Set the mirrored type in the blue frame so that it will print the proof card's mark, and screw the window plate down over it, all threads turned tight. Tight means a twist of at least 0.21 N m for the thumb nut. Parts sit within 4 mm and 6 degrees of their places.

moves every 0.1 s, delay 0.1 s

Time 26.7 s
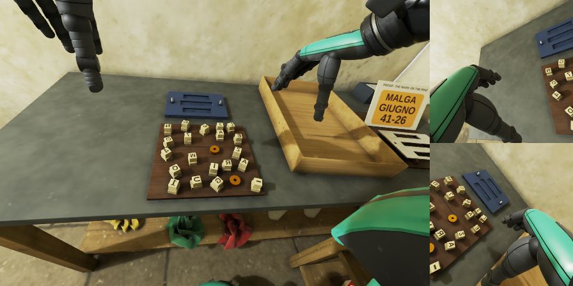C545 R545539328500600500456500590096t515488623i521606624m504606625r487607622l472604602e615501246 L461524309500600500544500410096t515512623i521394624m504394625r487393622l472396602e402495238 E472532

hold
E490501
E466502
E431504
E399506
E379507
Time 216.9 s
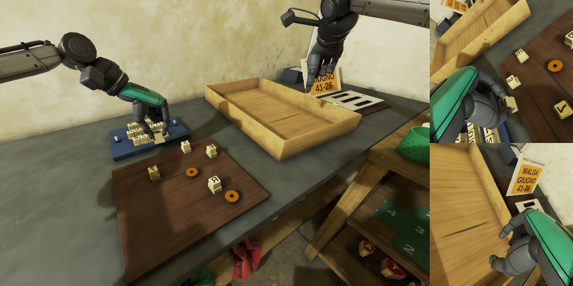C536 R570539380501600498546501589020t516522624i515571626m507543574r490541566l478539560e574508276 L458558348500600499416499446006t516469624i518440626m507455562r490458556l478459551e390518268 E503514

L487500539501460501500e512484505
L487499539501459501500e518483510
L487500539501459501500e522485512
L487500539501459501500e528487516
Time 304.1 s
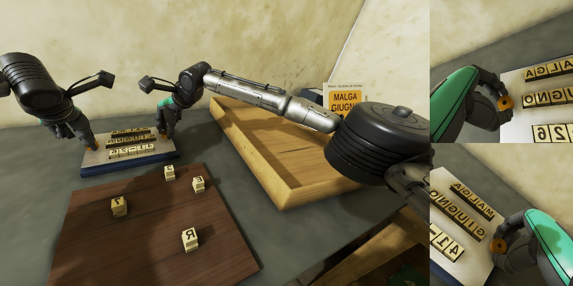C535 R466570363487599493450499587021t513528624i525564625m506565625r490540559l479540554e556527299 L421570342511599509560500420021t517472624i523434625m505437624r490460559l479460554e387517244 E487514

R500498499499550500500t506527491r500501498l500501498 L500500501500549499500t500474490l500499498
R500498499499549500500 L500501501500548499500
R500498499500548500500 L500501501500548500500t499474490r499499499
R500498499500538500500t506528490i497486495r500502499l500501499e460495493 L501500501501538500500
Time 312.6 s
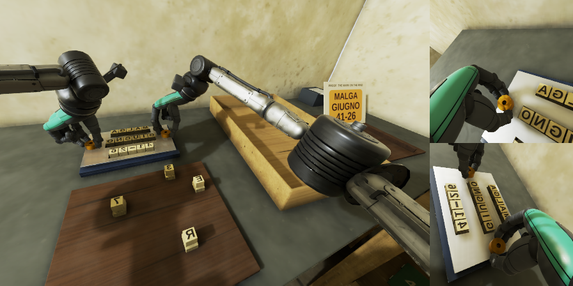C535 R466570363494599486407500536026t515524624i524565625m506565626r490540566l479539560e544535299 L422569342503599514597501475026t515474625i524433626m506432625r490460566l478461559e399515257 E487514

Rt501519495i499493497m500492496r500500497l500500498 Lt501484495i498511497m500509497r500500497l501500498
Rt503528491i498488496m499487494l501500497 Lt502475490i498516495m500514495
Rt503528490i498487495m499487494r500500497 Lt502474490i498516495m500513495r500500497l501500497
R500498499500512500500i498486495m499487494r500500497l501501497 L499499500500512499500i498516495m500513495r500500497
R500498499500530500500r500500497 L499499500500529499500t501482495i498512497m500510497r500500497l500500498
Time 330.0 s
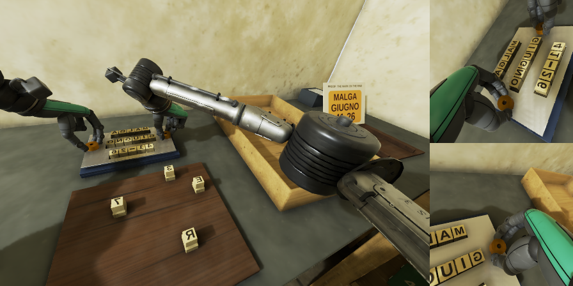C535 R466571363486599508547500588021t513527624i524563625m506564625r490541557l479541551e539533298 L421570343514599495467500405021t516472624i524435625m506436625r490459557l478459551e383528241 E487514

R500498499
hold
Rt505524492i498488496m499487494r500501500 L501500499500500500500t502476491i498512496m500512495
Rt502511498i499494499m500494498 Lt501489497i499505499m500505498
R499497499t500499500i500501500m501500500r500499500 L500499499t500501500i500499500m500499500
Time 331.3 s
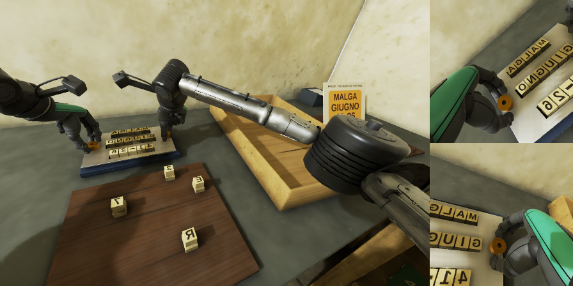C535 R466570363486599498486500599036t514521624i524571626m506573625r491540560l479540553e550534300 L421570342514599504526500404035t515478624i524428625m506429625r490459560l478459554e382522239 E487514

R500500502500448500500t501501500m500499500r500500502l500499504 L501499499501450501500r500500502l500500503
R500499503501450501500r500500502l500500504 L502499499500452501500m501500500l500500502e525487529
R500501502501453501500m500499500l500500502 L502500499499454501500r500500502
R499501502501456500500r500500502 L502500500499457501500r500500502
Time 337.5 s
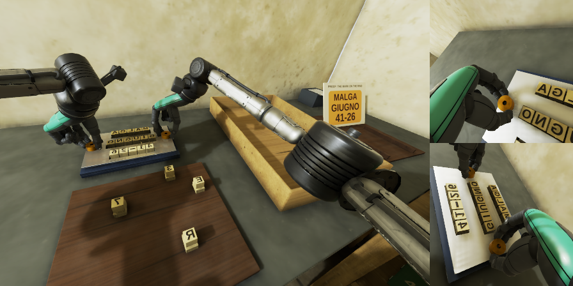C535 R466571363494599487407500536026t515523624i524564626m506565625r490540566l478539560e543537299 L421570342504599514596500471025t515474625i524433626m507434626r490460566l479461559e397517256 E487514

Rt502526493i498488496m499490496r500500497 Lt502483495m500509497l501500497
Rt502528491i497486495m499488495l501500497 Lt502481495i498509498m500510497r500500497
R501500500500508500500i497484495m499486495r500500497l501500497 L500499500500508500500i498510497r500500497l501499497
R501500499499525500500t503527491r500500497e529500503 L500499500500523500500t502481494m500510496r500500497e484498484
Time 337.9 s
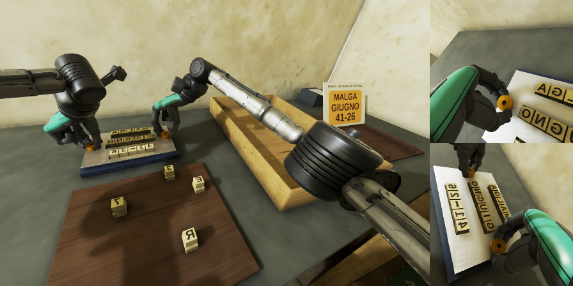C535 R466571363495599487407500536022t515527624i524564626m506564625r490540564l479539558e543537299 L422570342504599514596500471022t515472624i524434625m506435625r490460563l479461557e397518256 E487514

R501499498499539501500r500500497l500500498 L499500500500537500500t502480494m500511496r500500497l500500498
R501500497499546501500i498484494r500500497l500500498 L499500501500544500500t502479493r500500497l500500498
R501500497499548500500e513501500 L499500501500546500500i499511497l500500498e475509471
R501500498499550500500m500486494r500501497l500501498e497506500 L499500501500547499500t502477493r500499498l500499498
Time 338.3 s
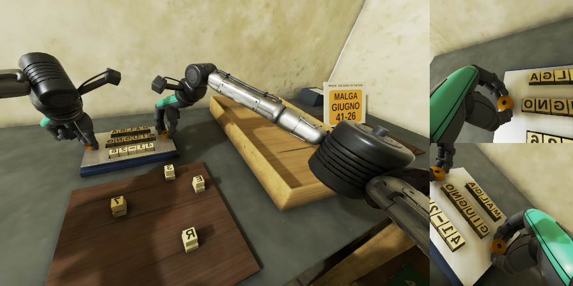C535 R466571363489599490432500573021t513527624i524563626m506564625r490540560l479539555e555536299 L421570342509599511575500434021t516472624i523435625m506436625r490460559l479461554e389518248 E487514

R501500498499551500500 L499500501500548499500t502475491i499512496m499512495
R500500498500552500500 L499500501500549499500t502473490i498513496r499499499l500499499
R500500497500552500500t507526491r499501498l500501498e464487498 L500501501500549500500r499499499l500499499
R500499498499552500500 L500501501500549500500t502474490
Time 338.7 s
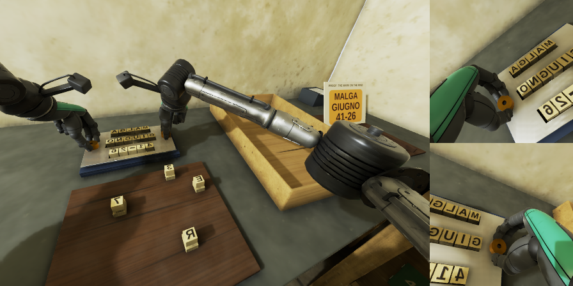C535 R466570363485599500495500600021t512527624i525562625m507564625r491541558l479540553e551536299 L421570342515599502518499402021t516472624i524435625m505436625r490459557l479460552e382523239 E487514

R500499498499544500500 L500500501501541499500r500499499l500499499
R500499498499526499500 L501500500501524499500
Rr500502499
Lt500474490r500499499
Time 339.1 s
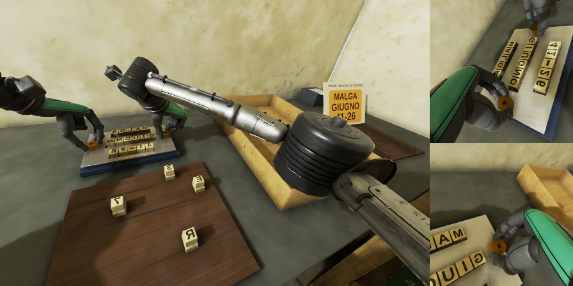C535 R466571363486599508550500586021t514527624i525563625m506564625r490542556l478541551e536533297 L421570343515599495466501406021t517472624i524435625m505436625r490458556l478458551e383528241 E487514

hold
Rt505523493i497487496m499488495 Lt500478492i498511497m500510496
R499498499t502510497i499495498m500495498 Lt500490498i499504499m500504499
Rt500499500i500501500m500501500r500499500 L500499499t501500500i500499500m500499500r500501500
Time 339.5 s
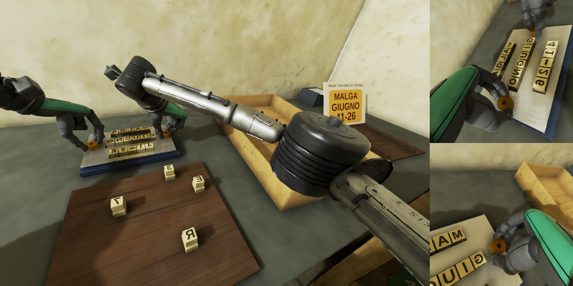C535 R466571363487599508551500586021t514527624i525563626m506564625r490543556l478541551e535533297 L421570343514599495465501406021t516472624i524435625m505436625r490457556l478458551e383528241 E487514

R500497499500498500500t500499500 L500498499500499500500t501501500
R500497499500496500500t500498500i500501500m500501500 L500498499500496500500t501501500i500498500m500498500
R500498500500482501500t500498500i500502500m500501500e521499505 L500499499500483501500t500502500i500498500m500498500e498490494
R500499500500464501500t500496500i500504500m500504500 L500499499500466501500t500504500i500496500m500495500r500500501l500500501
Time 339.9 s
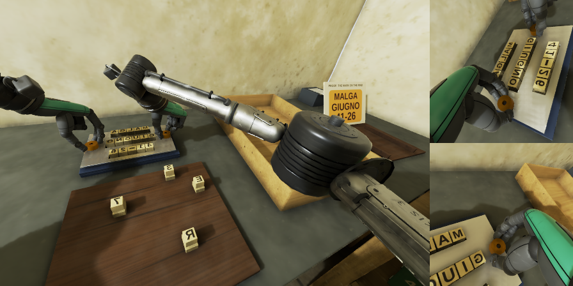C535 R466570362487599507549500587026t514525624i525565626m506566626r490542556l478541551e536533297 L421569342514599495467500406025t517474624i524433625m505434625r490458556l478458551e383527241 E487514

R502500500501452500500i499508499m500506499r500500503l501498502 L501499499500455501500t499505500i500495500m501495500r500501502l500501501
R502500500501449500500i499506499m500506499r500499504l500498505 L502499499500451500500r500501505l501502505
R501501501500448500500t501499500i499503500m500503500r500498507e531509501 L501499499500450500500t499502500i500499500m501498500l500501504e508494511
R500500502500448500500m500500501r500500504e519505500 L501499499501450500500t499500500r499498505l501502504
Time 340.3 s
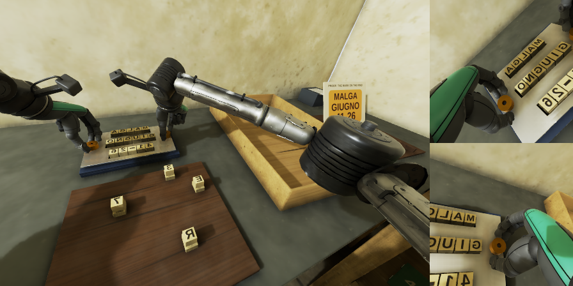C535 R466570362485599499493500600035t514521624i525572625m506572625r490542558l479540553e550535300 L421569342514599502520500402035t516478624i524428625m506429625r490459558l478459552e382522239 E487514

R500500502501448501500m500499500r500500504l501500502 L501499499501451501500r500500505l501502503
R500500502501450501500m500499500r500500502l501500502 L502500499500452501500r500501505l501501503
R500501503500453500500r500500502 L502500499499455501500
R499502502500457500500r500500502l500500502e464495498 L502501500499458500500e530491530
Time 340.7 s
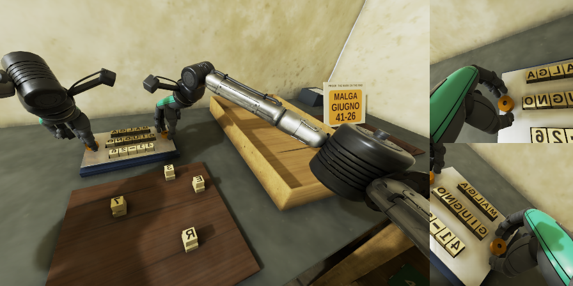C535 R466570363490599490429500571036t515521624i524572626m506572625r490541563l479539557e554538299 L421569342510599512577500436035t515479624i524428625m506428625r490459565l479462557e389520248 E487514

R499501500500471501500l500500502 L501501499500472500500l500500501
R500500500501487500500 Ll500500501
Rr500499501 L501500498499498500500
L500499500499500500500
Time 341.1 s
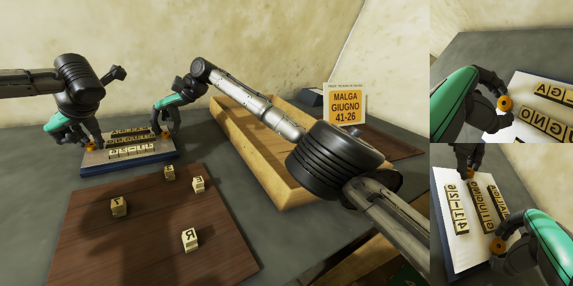C535 R466571363494599486407500536036t515521624i524572626m506572625r490541565l479539559e543537299 L422570342504599515596500471035t515479624i524428625m506428625r490460566l479461559e397518256 E487514

L500500500
Rt500505500i500494500m500495500 Lt500495500i500505500m500505500
hold
Ri500494500m500495500 Li500505500m500505500
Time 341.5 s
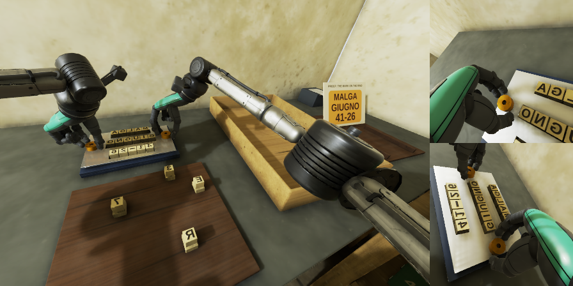C535 R466571363495599486406500535034t515522624i524571626m506571625r490540566l479539559e543536299 L422570342504599514596500471033t515478624i524429625m506429625r490460566l479461559e397518256 E487514

Rt500504500i500494500m500495500 Lt500496500i500505500m500505500
R500500499t500499500i500494500m500495500 Li500499500m500505500
Ri499499499m500495500 Lt499501500i500501500m500501500
Rt500505499i499496498m500499499 Lt500491498i499505499m500504498r500499499
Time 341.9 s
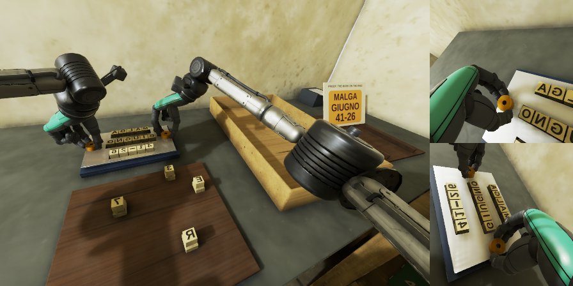C535 R466571363495599486407500536025t515525625i525565626m506565625r490540566l479539559e543536299 L422570342504599514596500471024t516473624i524433626m506434626r490460566l479461559e397518256 E487514

Rt502518496i498491497m500495498r500500498l500500498 Lt501482494i499510497m500508496r500500497l501499498
Rt503527491i498486496m499490495r500500497l501500497 Lt502483495
Rt503529490i498485495m499488495 L501499500t502482494i498510497m500509496r500500497l501499497
R501500500500508500500i498484495m499487495r500500497l501501497 L500499500500507500500t502483495r500500497
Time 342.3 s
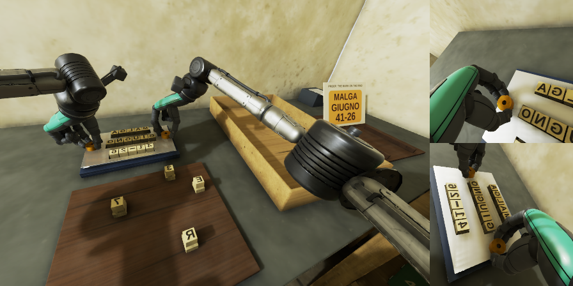C535 R466571363495599486407500536022t515527624i524564625m506564625r490540564l479539558e543537299 L422570342504599514596500471022t515472624i524434625m506435625r490460564l479461558e397518256 E487514

R501499499500525501500r500500497 L500499500500523500500r500500497l500500498e484499484
R501499498500539501500t504527490m500488495l500500498 L499499500500537500500r500500497l500500498
R501500497499546501500r500500497l500500498 L499499501500544500500
R500500497499548500500 L499500501500546499500r500499497l500499498e475507470
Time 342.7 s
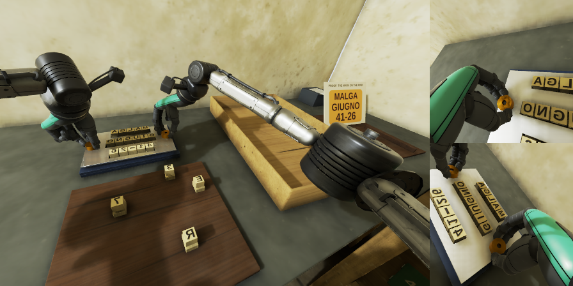C535 R466571363491599489421500561021t514528624i525564626m506564625r490540561l479540555e552537299 L422570342508599512584500446022t516472624i523434625m506435625r490460561l479460555e392517251 E487514

R500500497499550500500r500501497l500501498 L499500501500548499500
R500500498499552500500 L499500501500550499500
R500500498499554500500 L500500501500551499500m500508497r500499498l500499498
R499499498499554500500t506526491m499486495r499501498l500501498e461489497 L500500501500550500500t501481494m500509497
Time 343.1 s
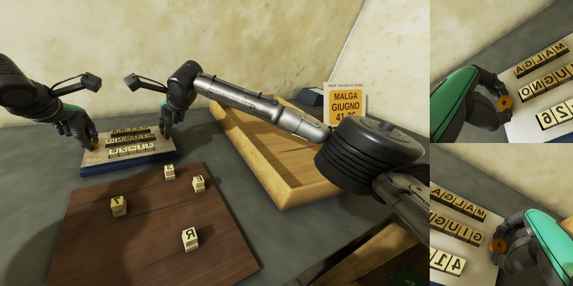C535 R466571363485599497478500598021t514528624i525564626m506565625r490541558l479541553e554533300 L421570342514599504534499406022t516472624i523435625m506435625r490459558l479459553e383522240 E487514

R499499499499552500500 L500500501501549500500t502478493i499511497m500510497
R499499499500542500500 L501500500501540499500t502475491i499512496m500511495r499499499
R499498499500524499500m500488495r500502499 L501500500501522499500t502474490i499513496m500512495e503504506
L501500500500508500500r499499499
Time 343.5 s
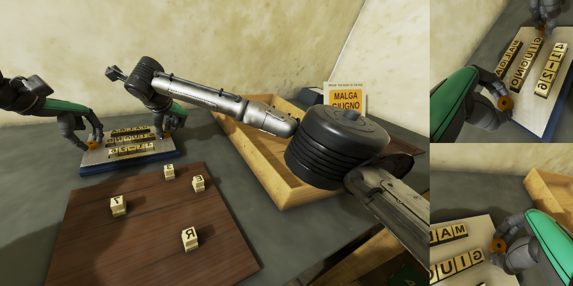C535 R466570363486599507545500589021t515527624i525563626m505564625r490542556l478541551e538530298 L421569342514599496470500404021t516472624i524435625m506435625r490458557l478458551e383527241 E487514

hold
hold
Rt503522493i497488496m500490496 L501499499t502479493i498510497m499510496
R499497499t501509498i499495499m500496499 L501499499500499500500t501492498i499504499m500504499
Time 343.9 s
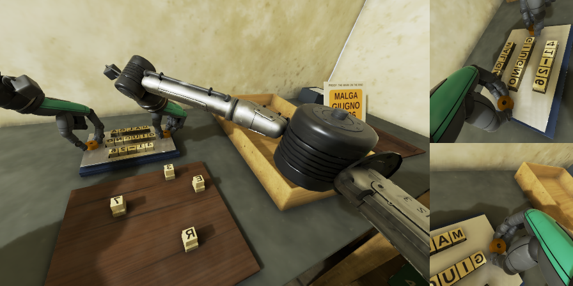C535 R466570362487599508551500586021t515527624i525563626m506564625r490543556l478542551e535530297 L421569342514599495464500407021t515472624i525435625m507435625r490458556l478458551e383527241 E487514

R500497499500498500500t500499500i500501500m500501500 L501498499500498500500t500501500i500499500m500499500
R500497499500493500500t500499500i500501500m500501500 L501498499500494500500t500501500i500499500
R500498500500477500500t500498500i500502500m500502500e526499504 L500499499500478501500t500501500i500498500m500498500
R500499500500460500500t500498500i500502500m500502500 L500499499500462501500t501501500i500498500m500498500
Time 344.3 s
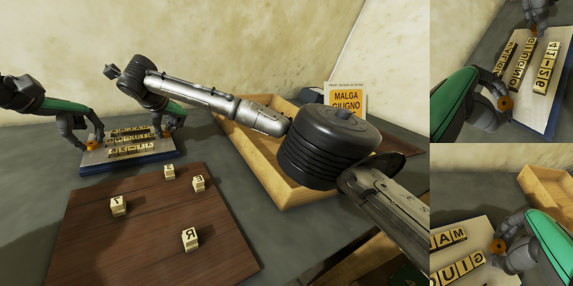C535 R466570362487599507545499589025t515525624i525565626m506566625r490543556l478542551e537530297 L421569342515599495470500405025t515474624i525434625m506433625r490458556l478458551e383526241 E487514

R501500500500449500500t500495500i500506500m500504500r500499501l500500501 L501499498500452501500t501504500i500495500m500495500r500500501l500500501
R501501500500446500500i499507500m500507500r500498504l500499503 L501500498500449500500t500505500r500500503l501502503
R500501501500446500500t500498500l501497504e529509501 L500500499501449500500t500504500i499497500r500501504l500501503
R500500502500448501500i499502500m500502500r500498506l501498505 L500499500501451501500i499499500r500502507l501502505
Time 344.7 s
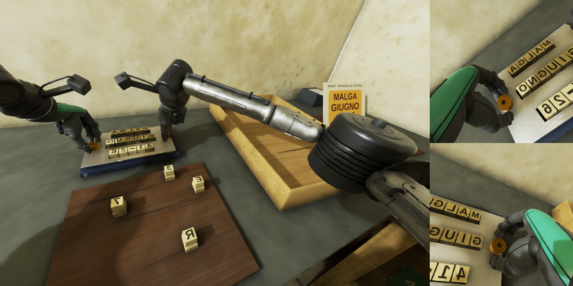C535 R466570363486599497478500597035t515521624i525571626m506572625r490542558l478541552e552533299 L421570342515599505534500406034t515478624i525429625m506429625r490458558l478459553e382522239 E487514

R500500502500450501500r500500504l500499503 L501498499500453501500r500500504l500500503e522487527
R500501502500452500500r500500503l500500502 L502499499499454501500r500500504l500500503
R499501502500453500500r500500502l500500502 L502500499500455501500r500500502l500500502
R499502501501460500500r500500502e465497498 L501502499500462501500r500501503e527495527
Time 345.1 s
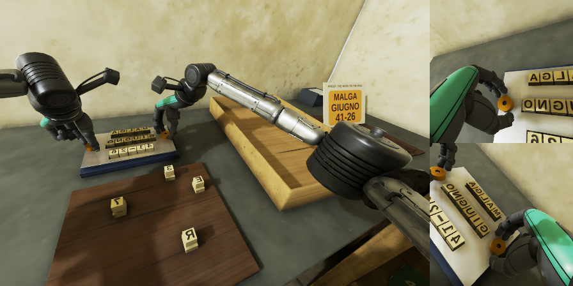C535 R466571363492599488421501561036t515521624i524572626m506572625r490541563l478539556e553537300 L422570342508599513584500445035t515479624i524429625m506428625r490459563l478460557e390518248 E487514

R499501500501477501500r500500502l501500502 L500501499499478501500t500499500
Rr500500502 Ll501500501
R500500499500499500500l500500502
Rm501501500l500500501
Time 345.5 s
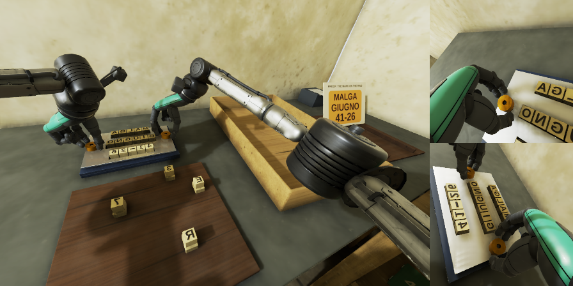C535 R466571363494599486407499536035t515521624i524572626m506571625r490541565l479539559e544536299 L421570342504599514595501470034t515478624i524429625m506428625r490460566l478460559e397516256 E487514

Ll500501501
Rt500501500i500496499m501500500 Li500501500m500501500
R501500500t500505500i500493500m500496501 Lt499496500i500504500m500505500
hold
Rt500505500i500495500 Li500504500m500505500
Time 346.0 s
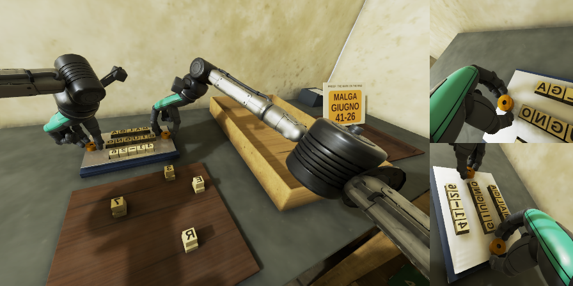C535 R466571363494599486407499536032t515523624i524569625m507571625r490541566l479539560e543536299 L421570342504599514595501470032t515477624i524430625m506430625r490460566l478461560e397516256 E487514

Rt500499500i500493500m500495500 Lt500497500i500504500m500505500
Rt500499500i500493500m500495500 Lt500497500i500499500m500505500
Ri499499500m500495500 Lt500497500i500499500m500499500
Ri499500499m500498500 Lt501494499i499504499m500503499l501500499
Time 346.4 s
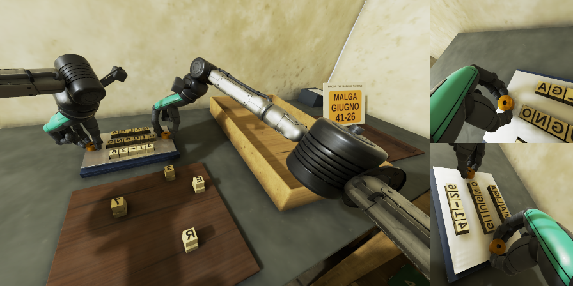C535 R466571363494599486407499536025t515524624i525563626m507565625r490541566l479539560e544536299 L421570342504599514595501470025t515474624i524433625m506434626r490460566l478461560e397516256 E487514

Rt501510498i498492498m500497499l500500499 Lt502485496i499510498m499508497r500500497l501500497
Rt502521494i498486496m499491496r500500497l501500498 Lt501488497i499508498
R501501500500501499500t503529490i497481494m499487494l501500497 L501499500500501500500t501487496i499508498r500500497
R501500500500515500500r500500497 L500499501500514499500t502484495i499509497m500509496r500500497l501499497
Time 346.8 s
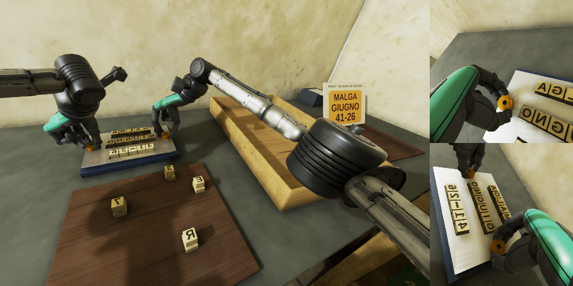C535 R466571363494599486407499536022t515526624i524562626m506564625r490541564l479539558e544536299 L421570342504599514595501469022t515472624i524434625m506435625r490460563l479461557e397516256 E487514

R502500499500532500500m500487495r500500497l501500497 L499500501500531499500t502482494
R502500498499544500500m500488495r500500497 L499500500500542499500t502480493i499511497m500511495r500500497
R502500497499548500500l500500498 L499500501500545500500t502479493m500510496r500500497l500500498e474506470
R501500497499549501500i497482493r500500497l500500498e509495500 L499500501500546500500t501479493l500500498
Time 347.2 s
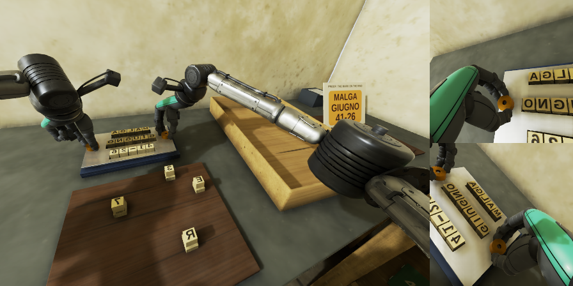C535 R466571363489599490431500573021t513527624i524562626m507564625r490540561l479539555e553536300 L421570342510599510574500433021t515472624i524435625m506436625r490460560l479460555e390518249 E487514

R501500497500551501500 L500500501500548499500t502477492i498510497m500511496r500499497l500500498
R500500497499553500500t506526491m498485494r500501497l500501498 L500500501500550499500t502475491i498511496m500512495l500499498
R500500497499554500500 L500500501501550499500
R500500498499553500500 L500500501501550500500t502475491r500499499
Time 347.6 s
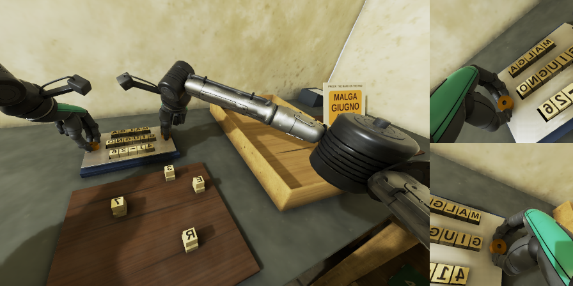C535 R466571363484599499496500600020t512528624i525562626m506564625r490541558l479540553e553533300 L421570343515599502516499401021t515472624i524435625m506436625r490459557l479460552e383522240 E487514

R500499498500549500500t507526491r499501499l500501499 L501500501501547500500l500499499
R499499498500532499500 L501500500501531500500e504507509
R499499498500514499500t506527491m500488495r499501499l500501499 L501500500500513499500r499499499
R500499498
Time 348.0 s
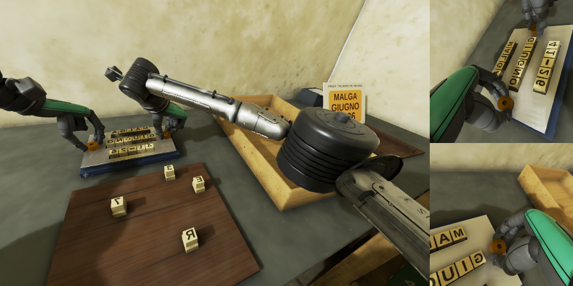C535 R466571363487599508549500587020t514527624i525561626m505563625r490542557l478541552e537531298 L421570343514599495465500406021t515472624i524435624m506436625r490458557l478459551e383527241 E487514

L502500499500500500500
hold
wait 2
R499498499t502514497i498490497m500494498 L501499499t501487497i499506499m500506498
Rt499500500i500499500m500499500 L501498499t500499500i500500501m500501500
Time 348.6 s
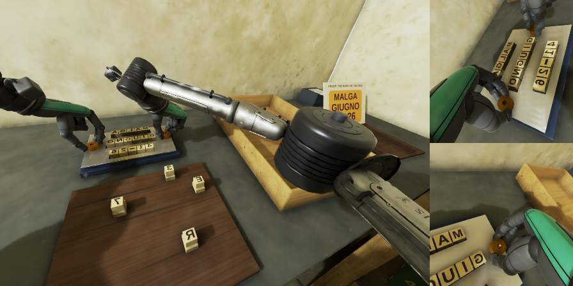C535 R466571363487599508550499587020t515527624i525562626m505563625r490542556l478541551e536531297 L421570343514599495464501407021t515472624i524435624m506436625r490458556l478459551e383527241 E487514

R499497498500498500500t500499500i500501500m500501500 L501498499500498501500t500501500i500499500m500499500
R499497498500493500500t501499500i500502500m500502500 L501498499500494501500t500501500i500498500m500498500
R500498499500477500500t501498499i500502499m500502499e525499505 L500499498500479500500t500501499i500498499m500498499
R501500500500460500500i500502499m500502499 L500499498500462500500t500502500i500497500m500497500
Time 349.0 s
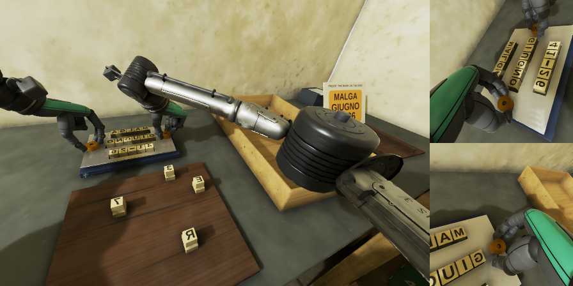C535 R466570363487599507544500590025t515525624i526565627m505566626r490542556l478541551e537531297 L421570343514599496470500405026t514474624i525433625m506434625r489458556l478459551e383526241 E487514

R501500500500450500500t500494500i500510499m500507500r500500503l500500502 L501500498500452500500t501505500i500495500m500495500r500500503l500500502
R501500501500447501500t500497501i499510499m501508500r500499504l500499503 L501499499500450501500t501504500m500495500r500501504l500501503e506484505
R500500502500447501500i498506500m501505501r501497505l501498504 L500499499500450501500i499498500r501503505l501502506
R500500502500448500500i498500500m501500500r500499505l501498505 L500499500501450501500m500499500r500501506e517485521
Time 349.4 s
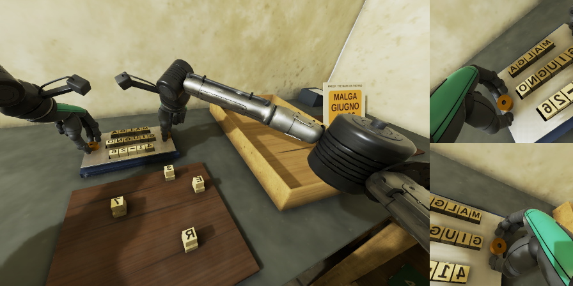C535 R466571363486599496476500597038t515521624i525574625m506573625r490541559l478541553e552534300 L421570342514599505533500406035t515478624i525428625m506428625r490459559l478459553e383522239 E487514

R500500502501449500500t500501500r500499505l500500503 L501500499501451501500t500500501l500500503
R500500502501452501500r500501503l500500503 L501500499500454501500r500499503l500500502
R499501502500454501500r500500502 L502500499499457500500i500500501r500500502l500500502e529492531
R499501501500462500500r500500502 L502501499499464500500r500500502
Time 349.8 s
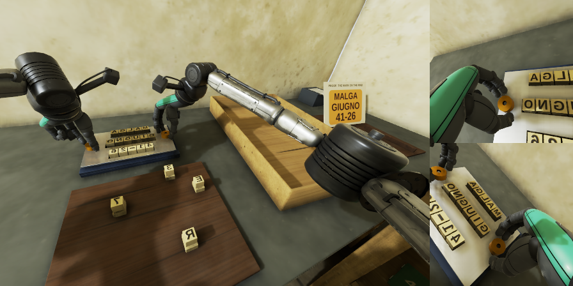C535 R466571363491599488420500560036t515521624i524572625m506572625r490540564l478539558e553538299 L421570342508599513584500445035t515479625i524429625m506428625r490459564l478460558e390517248 E487514

R499501500501478500500l501500501 L501500499499479501500
R500501500501492500500l501500501 Lr500500501l501500501
hold
Rm500502501 L500499499500500500500
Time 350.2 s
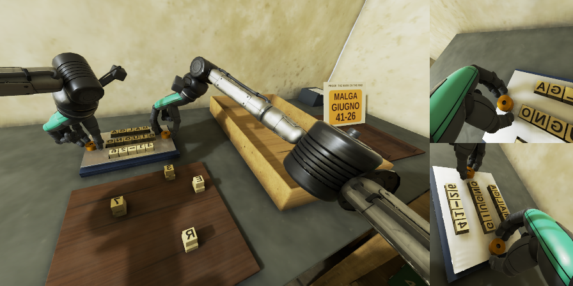C535 R466571363494599486406499535035t515521624i524572625m506571625r490540566l479539559e543537299 L422570342504599514595500468035t515479625i524428626m506428625r490460566l479461559e397515255 E487514

hold
Rt500502500i500498500m500500501 L500500500t500497500i500504500
Rt500505500i500495500m500496501 Lt500494500i500507500m500504501
Rt500505500i500495500
Rt500505500i500495500m500495500 Lt500494499i500507499m500504500
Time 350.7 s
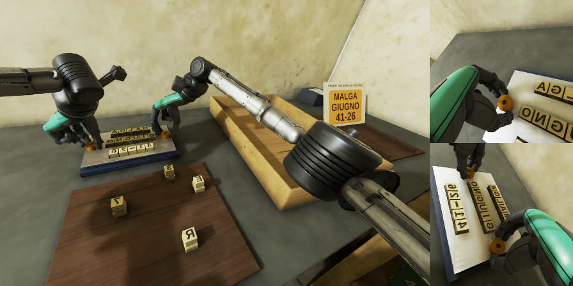C535 R466571363494599486407499535030t515524624i524569625m506570625r490540566l479539559e543537299 L422570342504599514595500468028t515475625i524432626m506430625r490460566l479461559e397515255 E487514

Rt500499500i500495500m500494500 Lt500495499i500502499m500506499
Rt500499500i500495500m500495500 Lt500500499
Ri500495500m500495500 Lm500505500
Rt500504499i500498499m500499499 Lt501491498i499507499m500503499r500500499
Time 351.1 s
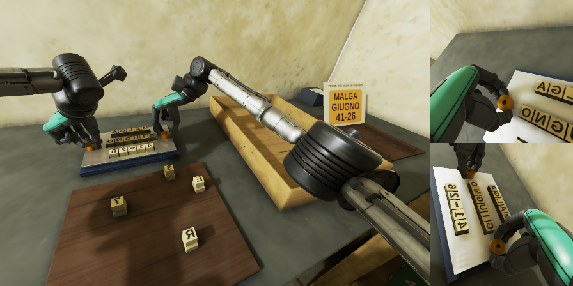C535 R466571363494599486407499535026t515524625i524565626m506564625r490540566l479539559e543537299 L422570342504599514595500468025t515474624i524433626m506434625r490460566l479461559e397515255 E487514

Rt501516496i499494498m500495498r500500498l500500499 Lt502480495i498512497m500507497r500500497l500500497
R501501499t502526492i498489496m500491496r500500497l500500497 Lt503470490i497516495m500511495
R501500499500501500500t503529490i498486495m499488495 L501499500500501500500t503472490m500512495r500500497
R501500500500515500500r500500497 L500499500500514500500i497517495m500513495r500500497l501500498
